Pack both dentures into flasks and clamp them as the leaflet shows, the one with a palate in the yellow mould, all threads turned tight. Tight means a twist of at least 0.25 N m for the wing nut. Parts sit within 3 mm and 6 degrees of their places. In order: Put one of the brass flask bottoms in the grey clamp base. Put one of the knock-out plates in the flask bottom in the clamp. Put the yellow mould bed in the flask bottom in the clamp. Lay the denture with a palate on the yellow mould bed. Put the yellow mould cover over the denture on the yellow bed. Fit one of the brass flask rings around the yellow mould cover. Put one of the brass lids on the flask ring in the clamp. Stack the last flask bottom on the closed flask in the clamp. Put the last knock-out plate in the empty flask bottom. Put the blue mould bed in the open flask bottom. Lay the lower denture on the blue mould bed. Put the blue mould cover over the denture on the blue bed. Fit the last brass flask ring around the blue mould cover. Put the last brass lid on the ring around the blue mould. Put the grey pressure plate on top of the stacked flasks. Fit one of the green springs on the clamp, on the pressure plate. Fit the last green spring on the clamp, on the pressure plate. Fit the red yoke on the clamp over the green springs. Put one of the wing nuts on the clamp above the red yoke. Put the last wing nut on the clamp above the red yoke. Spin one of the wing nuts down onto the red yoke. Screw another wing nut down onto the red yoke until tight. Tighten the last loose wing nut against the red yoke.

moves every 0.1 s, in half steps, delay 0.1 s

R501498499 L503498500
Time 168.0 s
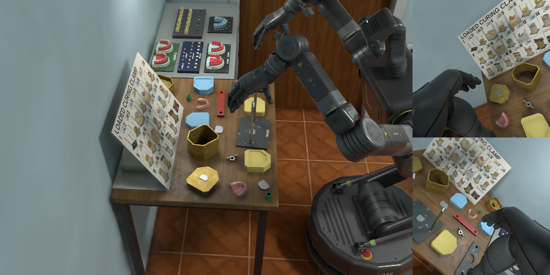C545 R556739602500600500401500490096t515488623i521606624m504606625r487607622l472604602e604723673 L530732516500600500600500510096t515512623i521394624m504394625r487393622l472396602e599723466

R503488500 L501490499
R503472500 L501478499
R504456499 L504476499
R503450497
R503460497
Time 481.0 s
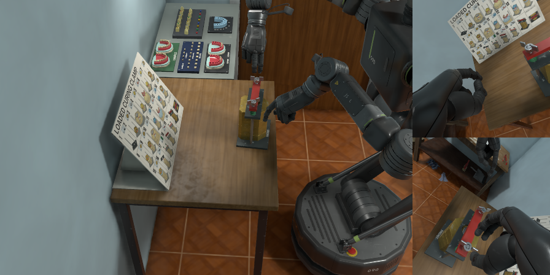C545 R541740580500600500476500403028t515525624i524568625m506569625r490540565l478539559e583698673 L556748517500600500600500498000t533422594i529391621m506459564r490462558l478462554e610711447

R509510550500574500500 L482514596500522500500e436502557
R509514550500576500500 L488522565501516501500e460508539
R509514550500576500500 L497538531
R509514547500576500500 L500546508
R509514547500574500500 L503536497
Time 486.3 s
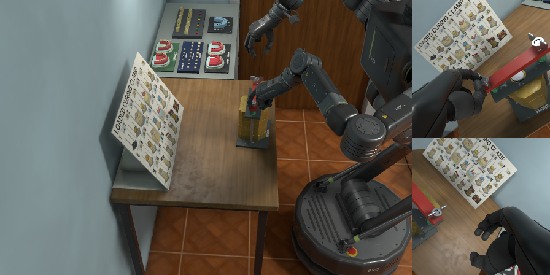C545 R544746603500600500401500484028t515525624i524568625m506569625r490540566l478539560e594695683 L546758541500600500599500484000t533422594i526393622m506459564r490462558l478462554e596716461

L535498533
L548498518
L550498496i503500500
L544500477i503502501
L526500461i502504501
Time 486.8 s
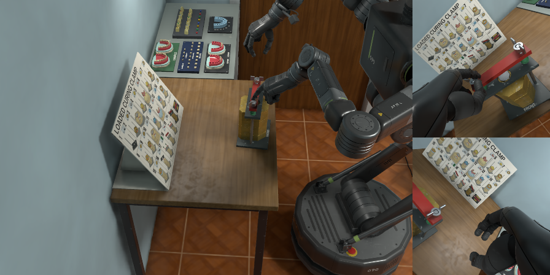C545 R544746603500600499401500484028t515525624i524568625m506569625r490540566l478539560e594695683 L554758543499600500599501484000t533422594i530384619m506459564r490462558l478462554e596716461

R503498497 L508500453i500505502e530498465
L485500456i498505502e524498473
L469500466i497507503e516498482
L456500484i497506502
L455498502i497502501
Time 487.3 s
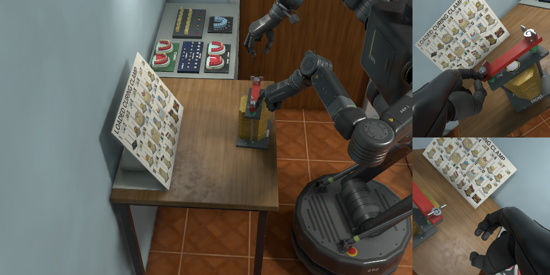C545 R544746603500600499401499484028t515525624i524568625m506569625r490540566l478539560e594695683 L551758535500600500599500483000t533422594i531395623m506459564r490462558l478462554e601716456

L464498526i497499500
L480500539i497498499
L499500545i499493497
L521498544i502492497
L539498534i502493498
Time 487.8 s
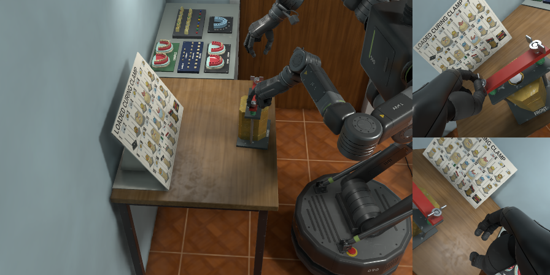C545 R544746603500600500401500484028t515525624i524568625m506569625r490540566l478539560e594695683 L546759543500600500599500485000t533422594i525391621m506459564r490462558l478462554e595716463

L551496518
L550498494i502501501
L543500472i502504501e523492472
L525500456i503505502e532496461
L505500451
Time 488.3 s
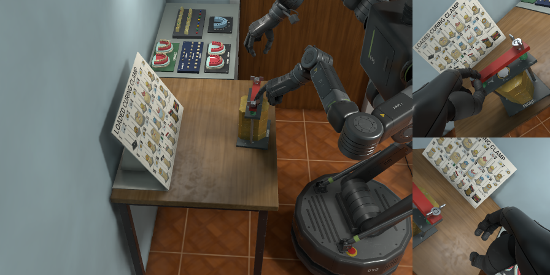C545 R544746603500600499401499484028t515525624i524568625m506569625r490540566l478539560e594695683 L555758541499600500599501483000t533422594i530386619m506459564r490462558l478462554e598715459

L482500456i500504502
L466500468i498505502
L456500487i497504502
L457500508
L469500528i498498499
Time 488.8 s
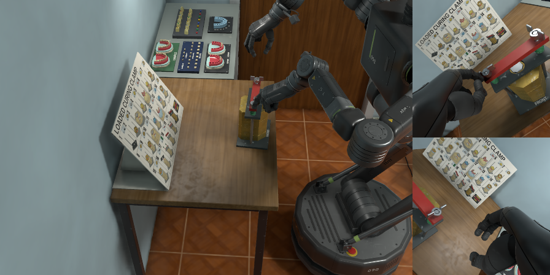C545 R544746603500600500401499484028t515525624i524568625m506569625r490540566l478539560e594695683 L548758536500600500599500483000t533422594i530397624m506459564r490462558l478462554e600716457

L483500539i498495498
L494498531i499493498
hold
Li502494498
hold
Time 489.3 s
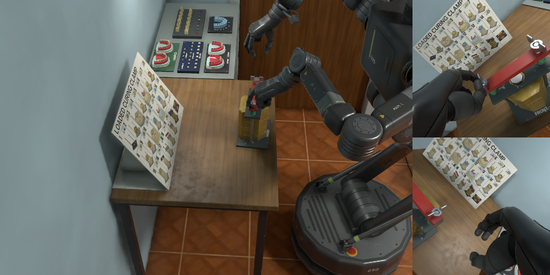C545 R544746603500600500401500484028t515525624i524568625m506569625r490540566l478539560e594695683 L545759540500600500599500485000t533422594i525393623m506459564r490462558l478462554e596716461

Li503495498
R503488509 L503482506i504494498
R507470524 L503452506i504494497e499472501
R513468551 L507424516500510500500i505495498e497454506
R522486579500500500500 L515410536499524501500i505497498
R523504587 L522436560499542501500i502502501
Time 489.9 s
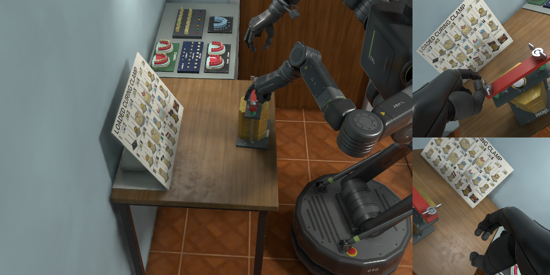C545 R546742610500600500401500484028t515525624i524568625m506569625r490540566l478539560e602698690 L545749542500600500598500480000t533422594i529386620m506459564r490462558l478462554e595709463

R519508571 L527486582500556500500i500504501
R512506544501500499500 L524528577501556499500
R505502517 L518546553501540499500i499502501
L510550524501522501500
L504554507
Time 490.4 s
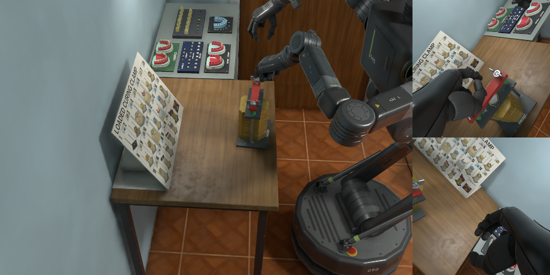C545 R549744623500600500401500484028t515525624i524568625m506569625r490540566l478539560e611704696 L550750559500600500583500445000t533422594i529390621m506459564r490462558l478462554e591714469

L504544501
L504522499
L503504500
L501498499
hold
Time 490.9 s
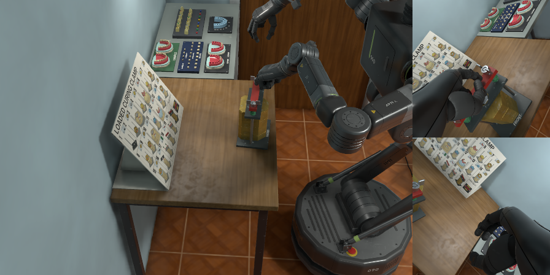C545 R549744623500600500401500484028t515525624i524568625m506569625r490540566l478539560e611704696 L551757560500600500582500443000t533422594i529390622m506459564r490462558l478462554e591718469

hold
hold
L486498508
L473498521e484492527
L477498536
L494498542
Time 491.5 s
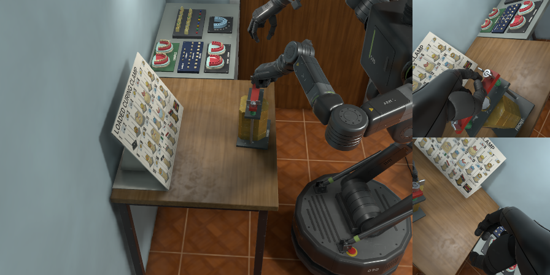C545 R549744623500600500401500484028t515525624i524568625m506569625r490540566l478539560e611704696 L547757563500600500582500443000t533422594i529390622m506459564r490462558l478462554e588717473

L516498540500500500500
L532498530i501498499
L545498518i502498499
L550500499i503499500
L546500478i504502501
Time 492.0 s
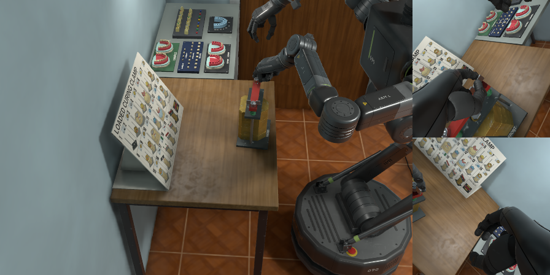C545 R548744623500600500401500484028t515525624i524568625m506569625r490540566l478539560e611704695 L553757570500600500583500444000t533422594i527386620m506459564r490462558l478462554e586716477

L533500462
L512500452i501506502
L489500452i499506502
L471500464i498505502
L458500480i498504502e504496493
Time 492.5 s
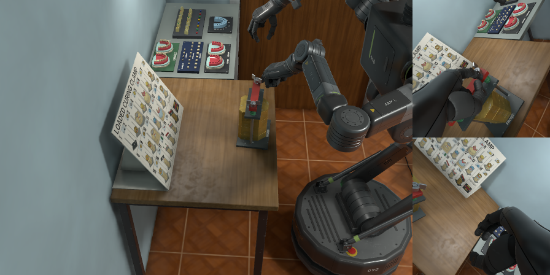C545 R549743622500600500401500484028t515525624i524568625m506569625r490540566l478539560e611704695 L554757561500600500582500443000t533422594i532391621m506459564r490462558l478462554e591718469

L455500502
L459498521i498500500
L477498536i497499499
L495498544500500500500i497498499
L515498541i498496499
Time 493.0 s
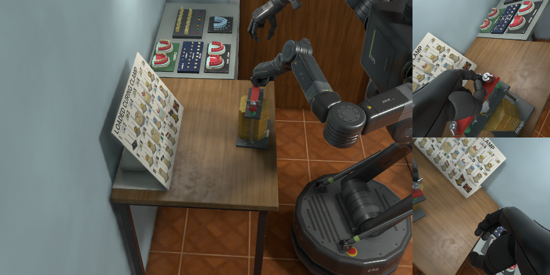C545 R549744622500600500401500484028t515525624i524568625m506569625r490540566l478539560e611704696 L547758565500600500582500443000t533422594i526398623m506459564r490462558l478462554e587717475

L534498534i501495499
L548498518i502495498
L555498499i504496498
L547498477i503499500
L533498459i503501501e519496462
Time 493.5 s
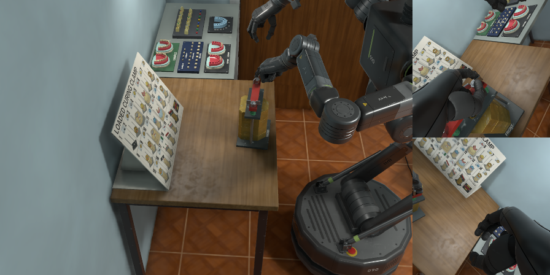C545 R549744623500600500401500484028t515525624i524568625m506569625r490540566l478539560e611704696 L555758568500600500582500443000t533422594i527384619m506459564r490462558l478462554e587717475

L508500451i503503501
L488500453
L468500467i499505502
L458498482i497507503
L455500502i497504502
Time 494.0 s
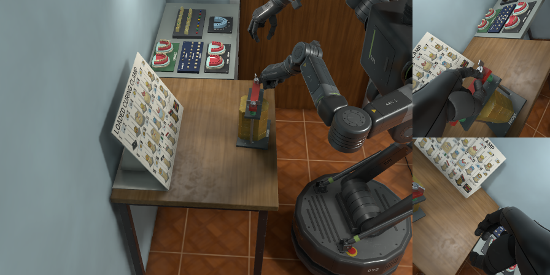C545 R549743623500600500401500484028t515525624i524568625m506569625r490540566l478539560e611704695 L552758560500600500582500442000t533422594i533391621m506459564r490462558l478462554e591717469

L460500522i497502501
L478500538i497499500
L498498544i497497499
L519498540i498496499
L536498532i501496499
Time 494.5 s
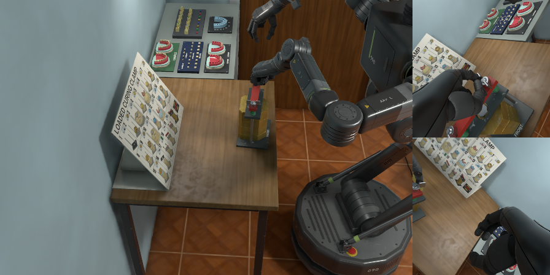C545 R548744623500600500401500484028t515525624i524568625m506569625r490540566l478539560e611704695 L547758567501600500583499444000t533422594i525394623m506459564r490462558l478462554e586717477

L549498513i502495499e500492500
L554498495i502498499
L546498472i503500500
L529500458i503503501
L505500451i503505502
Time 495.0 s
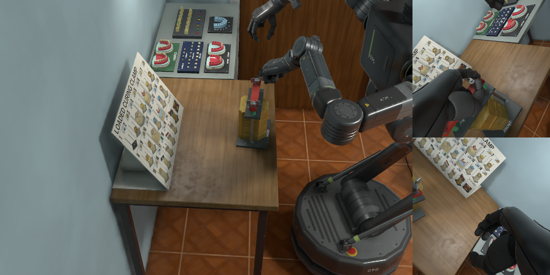C545 R549744623500600500401500484028t515525624i524568625m506569625r490540566l478539560e611704696 L556758566500600500582500443000t533422594i529384619m506459564r490462558l478462554e588717473

L484500455
L466500468i499506502
L458498485i497506503
L456498507i497504502
L464500524
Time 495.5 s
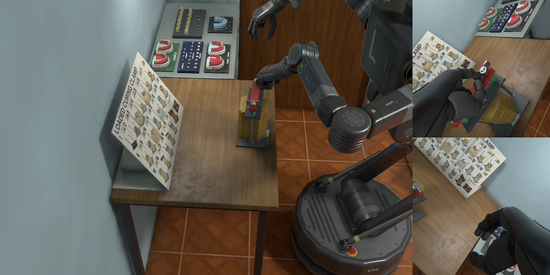C545 R549743623500600500401500484028t515525624i524568625m506569625r490540566l478539560e611704696 L549758561500600500582500443000t533422594i531395623m506459564r490462558l478462554e590718470

L483500539i497499500
L502500545i498495498
L524498538i499493498e485492531
L539498529i501493497e493490515
L551496509
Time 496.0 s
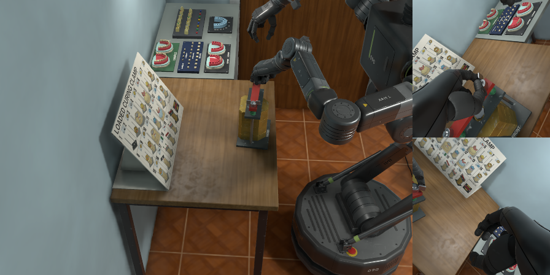C545 R548744623500600500401500484028t515525624i524568625m506569625r490540566l478539560e611704695 L549758569500600500583500444000t533422594i525389621m506459564r490462558l478462554e586717478

L552498491i502499499
L543500469i502502501
L526500455i503503501
L502500451i502507503
L482500456i500507503
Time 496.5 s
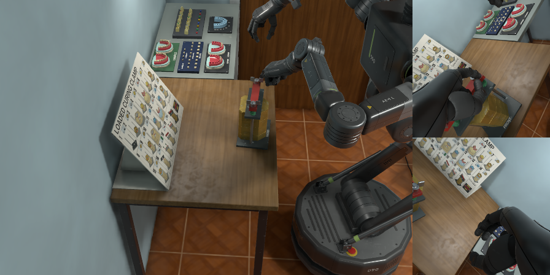C545 R549743623500600500401500484028t515525624i524568625m506569625r490540566l478539560e611704695 L556758563500600500582500443000t533422594i531386619m506459564r490462558l478462554e590717471

L466500471i499504502
L458498488i498504502
L456498509
L466498528i497500500
L488500539i497498500
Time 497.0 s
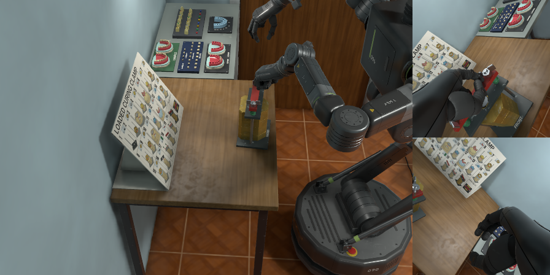C545 R549744623500600500401500484028t515525624i524568625m506569625r490540566l478539560e611704696 L547758562501600500582500443000t533422594i530397624m506459564r490462558l478462554e589718472

L504500541i498494498
L511500528i500492497e488492522
Li502493497
Li502495498
Li503493498
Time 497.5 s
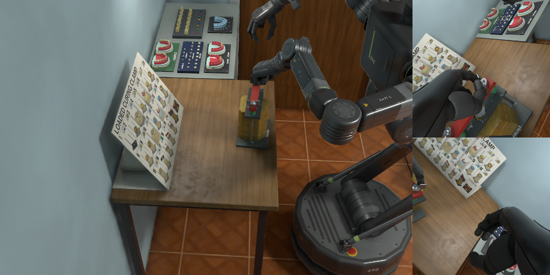C545 R549743622500600500401500484028t515525624i524568625m506569625r490540566l478539560e611704695 L547759567500600500583500444000t533422594i523395623m506459564r490462558l478462554e587717477

Li504493497
R501498496500488500500 L506480506i505492497
R499500484500466500500t500504499i499498499m500497499r500500499l501500499 L506450506i506493497
R496500476500446500500t500501500i500498500m500498500r500501500l501500500 L507424493500500500500i507493497
R498500469499430501500t500502500i500499500e500502500 L513408470501492501500i507495498
R498500463499424501500t500506499i500497500m500498499r500500498l500500499e493494496 L518426432500482500500i503501500
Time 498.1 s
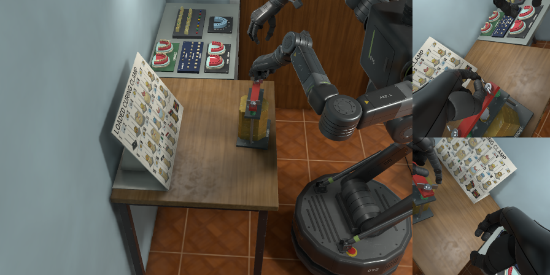C545 R548744619501600500409501459025t515527624i524567625m506567625r490540566l479539559e611705696 L548749567501600500583499445000t533422594i529386620m506459564r490462558l478462554e587710476

R495500460499420501500t500499501i500500501m501500500r500499500l500499500 L521462401500472500500i499504502
R493500459501420501500t500501500i500499500m500499500l500499500 L523496380500466500500i498504502
R493500462501420501500t500497501i500501500m500501501r500500501l500500501 L523504374500464500500e560502416
R495502463500418500500i500501500 L524506376500462500500e568500417
R496502465499418501500 L524508379500462500500e570504426
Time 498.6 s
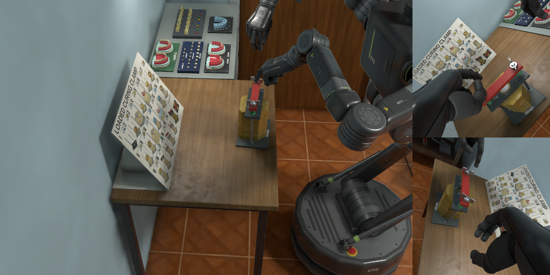C545 R546745610500600501455501410023t515528624i524566625m506566625r490540566l479539560e603703691 L553743541500600500595500468000t533422594i529390621m506459564r490462558l478462554e601709456

R496502465499420501500 L523508380499464499500e573506432
R496500465500420500500 L523506377499464499500e581506432
R495502463500420500500 L523508377499464499500
R496500462500418500500 L524508379500464500500
R496502462500418500500 L523508394500468500500
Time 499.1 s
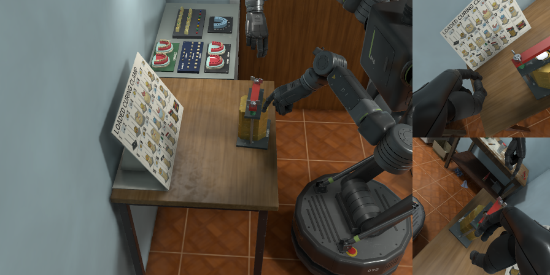C545 R544745601500600500523500403024t515527624i524567626m506566625r490540566l479539560e586702678 L558745511500600500600500500000t533422594i529390621m506459564r490462558l478462554e621711440

R495502463500420500500e435500421 L517504420499476499500
R493502465499420501500e440496416 L511502451499484499500
R495500466499420501500e446496413 L505498479
R495504466501422501500e452502410
R495500466501422501500e457502408
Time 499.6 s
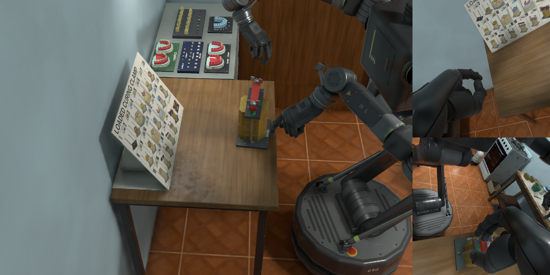C545 R543746592500600499581499441024t515527624i524567626m506566625r490540566l479539560e571702657 L561746496501600501599499516000t533422594i529390621m506459564r490462558l478462554e630712435

R496500465501420501500e464500406
R496500465500420500500e470498403
R496504465500422500500e477486405
R495502466500422500500e491466408
R496508470501428501500e498456415
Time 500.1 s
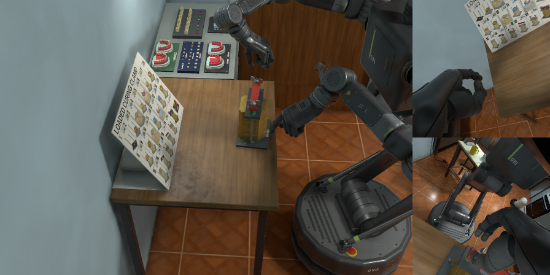C545 R541747583500600500600500506024t515527624i524567626m506566625r490540566l479539560e565700633 L561746496501600500599499516000t533422594i529390621m506459564r490462558l478462554e630712435

R496512476500442503500e502462434
R499516484499462501500e502480456 L503498503
R499508496500482500500e500498480
R501502501500494500500e501500496
hold
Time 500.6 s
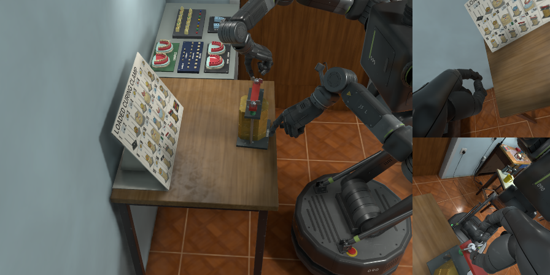C545 R540750578500600500591500541024t515527624i524567626m506566625r490540566l479539560e565695623 L561746496501600500599499516000t533422594i529390621m506459564r490462558l478462554e630712435

hold
hold
hold
R501498504
R500498506 L501496504
hold
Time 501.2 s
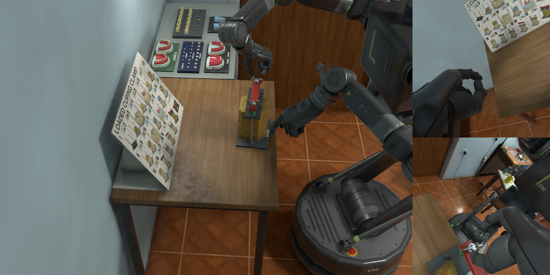C545 R540750578500600500591500541024t515527624i524567626m506566625r490540566l479539560e565695624 L561746496501600500599499516000t533422594i529390621m506459564r490462558l478462554e630712435

hold
hold
R503520503500504500500
R503540503500508500500
R503536503500508500500
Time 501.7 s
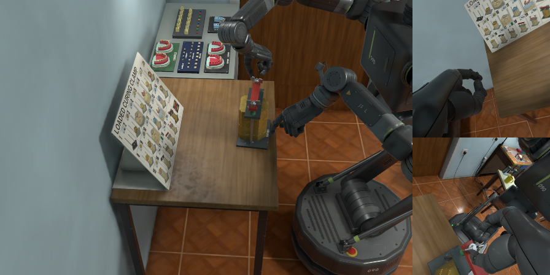C545 R540753578500600500592500540024t515527624i524567626m506566625r490540566l479539560e564697624 L561746496500600500599499516000t533422594i529390621m506459564r490462558l478462554e630712436

hold
hold
R503498503 L503498503
hold
hold
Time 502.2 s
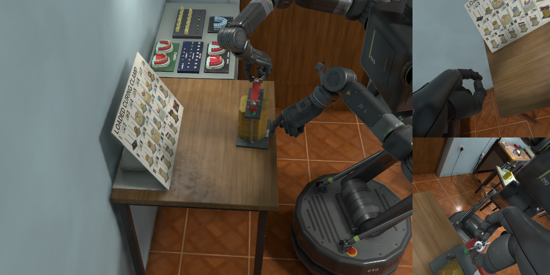C545 R540756578500600500593500537024t515527624i524567626m506566625r490540566l479539560e564698625 L561746496500600500599499516000t533422594i529390621m506459564r490462558l478462554e629712436

hold
R500498503
hold
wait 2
R503498503500516500500
R503498503500532500500
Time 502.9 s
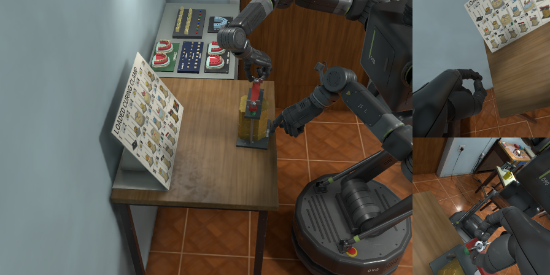C545 R540756578500600500593500537024t515527624i524567626m506566625r490540566l479539560e564698625 L561746496501600500599499516000t533422594i529390621m506459564r490462558l478462554e629712436

R504498504500542500500e503500523
R504500504499542501500
R503498503499542501500
R503500503500540500500t501501500
R503498503500540500500e504498527 Le500498500
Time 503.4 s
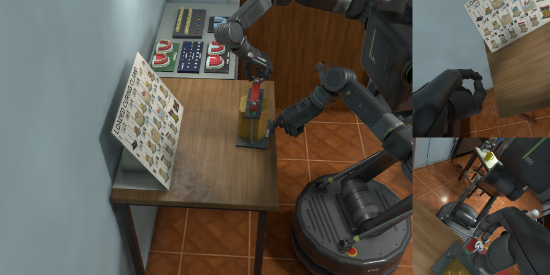C545 R540756579499600500600501503026t513526624i524567626m506567626r490540566l479539560e565699632 L561746496501600500599499516000t533422594i529390621m506459564r490462558l478462554e630712436

R503498503499542499500t503502500
R503498503497542500500
R503498503499542501500t504502500e508496537
R503498503500542500500t505502500
R504498501500542500500t505503500m500498499
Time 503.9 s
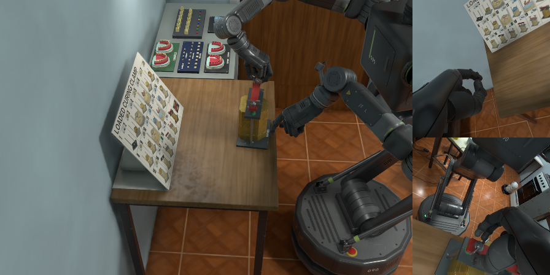C545 R541756579500600500595500468026t512526624i524567626m506568626r490540566l479539560e566698640 L561746496501600500599499516000t533422594i529390621m506459564r490462558l478462554e630711436

R504500501500542500500t506503500
R503498503499542501500e511508543
R503498503499542501500t507503500m499497499
R503498503500542500500
R501498501500542500500
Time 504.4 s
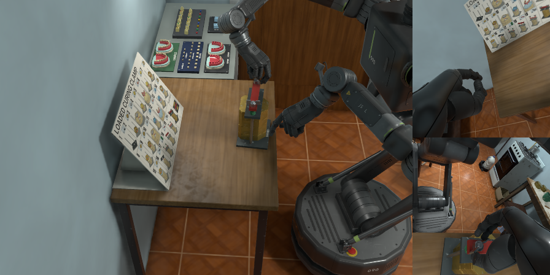C545 R541756578499600500577501436026t513526625i524567626m507568625r490540566l479539560e569699650 L561746496501600500599499516000t533422594i529390621m506459564r490462558l478462554e630712436

R501500501499542499500t507503499m499496499
R501498501499542501500e519490537
R503498503499544501500t508503499
R501498501499544501500m499495499
R501498501500542500500
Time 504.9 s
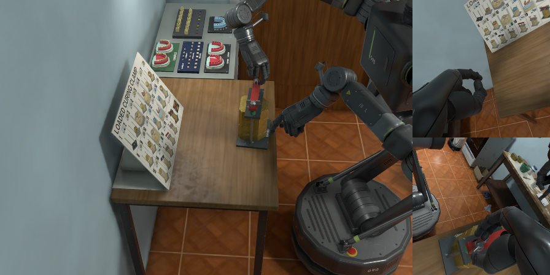C545 R541756578500600500550500413026t514527624i524567626m507569626r490540566l479539560e573697658 L561746496501600500599499516000t533422594i529390621m506459564r490462558l478462554e630711436

R503498500500542500500m499494498e518484524
R501498501500542500500t508503500
R501498501500544500500m499494498
R501498501500544500500e521474519
R501498501499544501500t509504500m498493498
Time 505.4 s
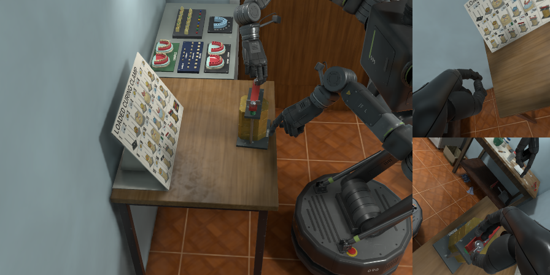C545 R542756578500600500516500401026t514526624i524567626m507568626r490540566l479539560e578692664 L561746496501600500599499516000t533422594i529390621m506459564r490462558l478462554e630712436

R501498501499542501500
R501498501500544500500e517478512
R500498503500542500500t509504499m499492498
R500498503500532500500m499492497
R500498503500522500500t510505499e507488502
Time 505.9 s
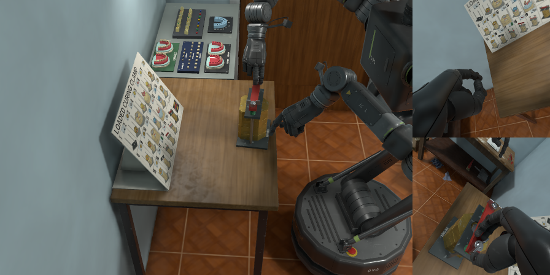C545 R542756577500600500481500402026t514526625i524567626m507569626r490540566l479539560e582687666 L561746496501600500599499516000t533422594i529390621m506459564r490462558l478462554e630711436

R500498503501518501500m498491497e504498504
R500498503501516501500t510505499m498491497
R500498503500516500500
R500498503500516500500m498490497e504494501
R500498503500518500500
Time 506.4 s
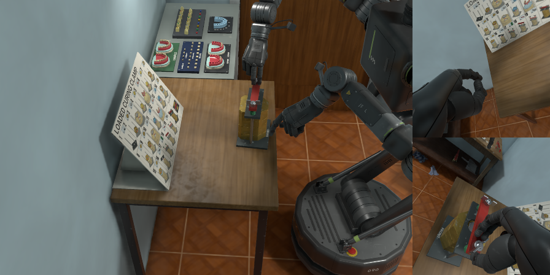C545 R542756577500600500469500405026t514526625i524567626m507568626r490540566l479539560e583686667 L561746496501600500599499516000t533422594i529390621m506459564r490462558l478462554e629712436

R500498503500518500500t511506499m498490496e503498503
R499498504501516501500
R499498504501516501500m499490496e503496503
R499498504500516500500t512507498
R499498504500518500500e503498503
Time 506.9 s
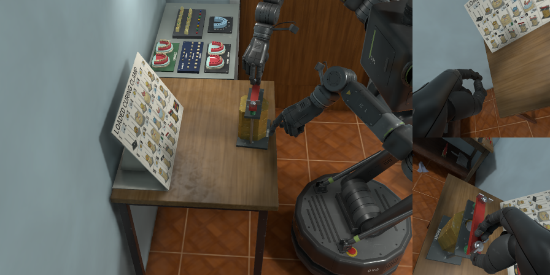C545 R542756577500600500458500409027t513525625i524567626m507568626r490540566l479539560e583686667 L561746496501600500599499516000t533422594i529390621m506459564r490462558l478462554e630711436

R499498504500518500500m498489496
R500498503501518501500m498489495e501496499
R501498504501518501500t512508498
R501498504500518500500m498489495e500500500
R500498503500518500500
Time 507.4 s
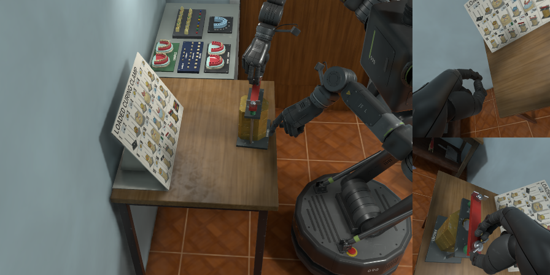C545 R542756577500600500447500415026t515526624i524567626m507568625r490540566l479539560e583685667 L561746496501600500599499516000t533422594i529390621m506459564r490462558l478462554e630711436

R500498503500518500500
R500498503500528500500e499498496
R500496503500538500500m498488496e496504496
R499498504501544501500t513509499
R500498503500496500500e500500500
